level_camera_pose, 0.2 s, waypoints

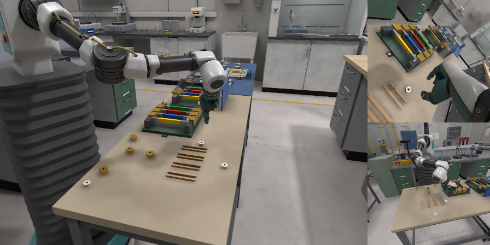R 79 412 910, 4 100 2, -5 -2 100, 21, tips 15 22 124, 15 72 126, 6 44 74, -10 40 66, -21 39 59. Base. Camera 1381, -1 43 90, 100 1 0
R520603477504600502495498600021t500500500i500500500m500500500r500500500l500500500 B500500500

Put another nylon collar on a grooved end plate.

R522605479504600501519498598021
